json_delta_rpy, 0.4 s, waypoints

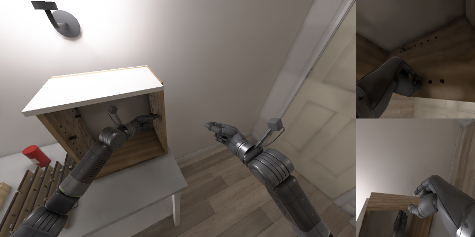R 444 -115 324, 57 82 0, 75 -51 -42, 15, tips 15 25 124, 15 69 125, 6 43 74, -10 41 66, -21 39 59. L 591 114 250, 42 -91 0, -82 -38 42, 1, tips 17 -35 124, 16 -57 126, 7 -45 63, -10 -43 56, -22 -42 51. Base. Head 0 38. Camera 77 4 641, 79 0 -62, 0 -100 0

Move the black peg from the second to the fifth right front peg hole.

{"right": {"position": {"x": 0.9, "y": -1.6, "z": -0.6}, "rotation": {"roll": 0.1, "pitch": 0.0, "yaw": 0.0}, "grip": 0.17, "thumb": {"thumb_x": 0.2, "thumb_y": 0.7, "thumb_z": -0.2}, "index": {"index_x": 0.0, "index_y": 0.2, "index_z": 0.0}, "middle": {"middle_x": 0.0, "middle_y": 0.3, "middle_z": -0.3}, "ring": {"ring_x": 0.0, "ring_y": 0.0, "ring_z": -1.7}, "little": {"little_x": 0.3, "little_y": -0.1, "little_z": -0.6}}, "left": {"position": {"x": 1.6, "y": -10.8, "z": 0.5}, "rotation": {"roll": 0.0, "pitch": 0.0, "yaw": -0.3}, "grip": 0.00, "thumb": {"thumb_x": 3.0, "thumb_y": -34.0, "thumb_z": -17.0}, "index": {"index_x": 7.0, "index_y": 36.0, "index_z": -21.0}, "middle": {"middle_x": -0.1, "middle_y": -0.1, "middle_z": 0.0}, "ring": {"ring_x": 0.3, "ring_y": 0.9, "ring_z": -0.2}, "little": {"little_x": 0.7, "little_y": 0.8, "little_z": 0.8}}, "base": {"forward": 0.0, "left": -0.1, "turn_left": 0.0}}
